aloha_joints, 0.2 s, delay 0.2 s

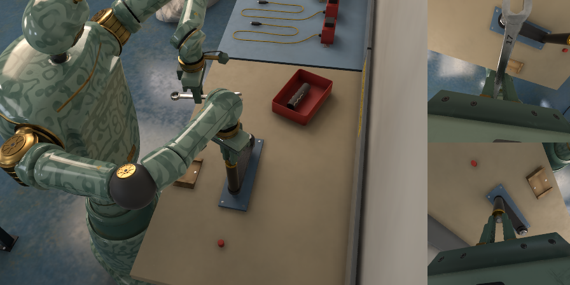R joints 108 14 -100 88 -110 100 -24, 485 -28 1036, 0 0 -100, -91 42 0, 16. L joints 123 39 -102 127 139 -98 120, 356 134 1089, 0 0 -100, 10 -99 0, 17. Torso joints 339. Base. Camera 706 -656 1955, -24 57 -78, 96 25 -11
[2.149, 0.680, -1.786, 2.209, 2.432, -1.719, 2.094, 0.15, 1.877, 0.252, -1.739, 1.530, -1.925, 1.752, -0.427, 0.15, 0.339, 0.000, 0.000, 0.000]

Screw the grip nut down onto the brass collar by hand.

[2.149, 0.681, -1.786, 2.209, 2.431, -1.719, 2.094, 0.00, 1.809, 0.261, -1.650, 1.532, -2.034, 1.836, 0.433, 0.00, 0.339, 0.000, 0.000, 0.000]
